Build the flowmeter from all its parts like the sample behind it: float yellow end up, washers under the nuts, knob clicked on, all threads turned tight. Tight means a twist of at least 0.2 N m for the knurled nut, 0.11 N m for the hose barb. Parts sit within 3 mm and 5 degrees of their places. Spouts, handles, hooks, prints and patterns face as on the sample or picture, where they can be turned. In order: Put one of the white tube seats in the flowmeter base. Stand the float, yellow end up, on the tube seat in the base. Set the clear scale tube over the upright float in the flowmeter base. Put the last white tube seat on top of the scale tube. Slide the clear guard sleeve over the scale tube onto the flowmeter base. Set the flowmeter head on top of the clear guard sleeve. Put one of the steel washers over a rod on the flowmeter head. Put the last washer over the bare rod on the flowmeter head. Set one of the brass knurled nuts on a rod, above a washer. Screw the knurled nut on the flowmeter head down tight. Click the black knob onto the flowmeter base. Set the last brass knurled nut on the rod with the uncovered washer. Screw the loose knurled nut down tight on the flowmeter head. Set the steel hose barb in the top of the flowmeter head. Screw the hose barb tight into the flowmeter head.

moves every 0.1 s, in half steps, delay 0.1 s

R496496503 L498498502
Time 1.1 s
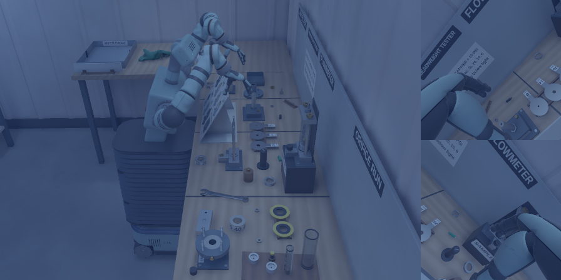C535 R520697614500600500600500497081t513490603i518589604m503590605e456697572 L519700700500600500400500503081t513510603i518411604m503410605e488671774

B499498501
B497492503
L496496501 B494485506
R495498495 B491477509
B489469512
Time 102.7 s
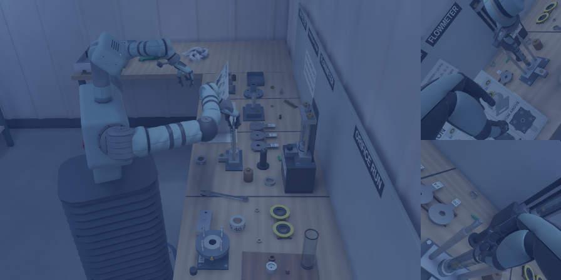C535 R515743622501600500599499489000t513534604i519543604m505545604e488699549 L463712668500600500402500521017t512481604i512441605m506463562e377686706

R500516498498506502500i503515504
R498516498498510502500t500491501i503515503m501508504
R498516498500508502500t500491502i503514503m500508504
R500516498500506502500t500499501i502513503
Rt500504500
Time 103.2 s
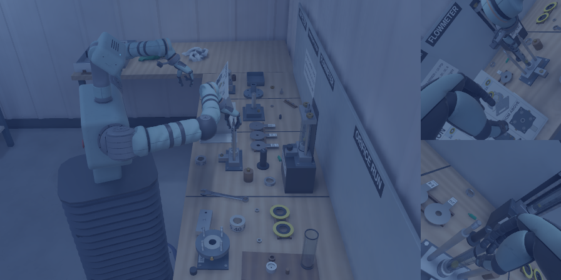C535 R515743622501600500598499483011t513526605i520549605m506550605e487699551 L462712668500600500402500521017t512481604i512441605m506463562e377686706

Ri502510502m500504503
Rm500502502
Ri502508501m500501502
R498516498t500498499i502510501m500504502
R498506498t500492500i501516501m500511502
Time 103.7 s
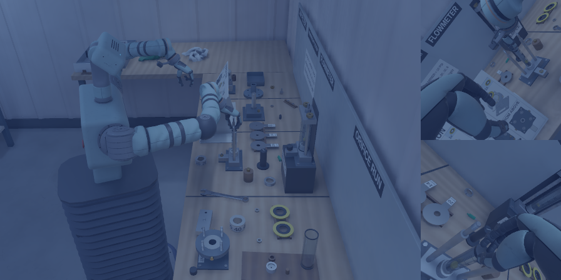C535 R515743622502600499598498482008t513530605i520551606m505550606e487698551 L463712668500600500402500521017t512481604i512441605m506463562e377686706

R498494498t500487500i501523499m500519501
R500484498t500483500i499520498m500526500
R499474496t500485500i499507499m500525498
R498462486502496500500i499499499m500507498
R501460472500494500500i499496500m500496499
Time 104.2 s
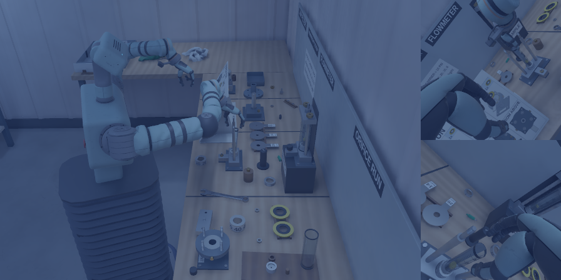C535 R515739622500600500598500482051t513512605i520574605m505577606e487696551 L463712669500600500402500521017t512481604i512441605m506463562e377686706

R504478452500492500500m500492500
R510498431500492500500i500499500
R515510411500490502500
R517516401500490502500m500499500e517526399
R516518395500490500500
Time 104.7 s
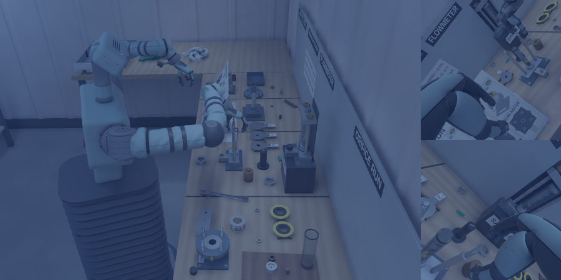C535 R518737605500600500600500490049t513509605i520570605m505570605e493695534 L463712669500600500402500521017t512481604i512441605m506463562e377686706

R514518395500490500500
R513518397498490500500
R515518397498488500500
R518518395500488502500
R518518395500490502500
